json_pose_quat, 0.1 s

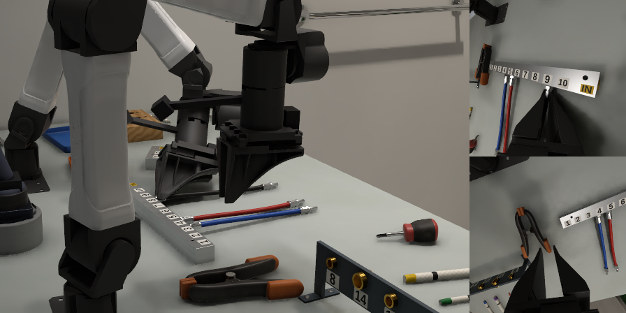R 267 -208 920, -3 0 -100, 7 100 0, 21. L 256 70 820, -31 -62 -72, -10 78 -62, 10. Camera -97 -1124 1278, 36 88 -30, 93 -37 2
{"right": {"position": [0.267, -0.208, 0.920], "rotation": [0.013, -0.035, -0.999, 0.001], "gripper": 0.021}, "left": {"position": [0.256, 0.070, 0.820], "rotation": [0.162, -0.007, -0.929, 0.334], "gripper": 0.010}}

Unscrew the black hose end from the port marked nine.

{"left": {"position": [0.257, 0.070, 0.820], "rotation": [0.163, -0.004, -0.932, 0.322], "gripper": 0.000}}
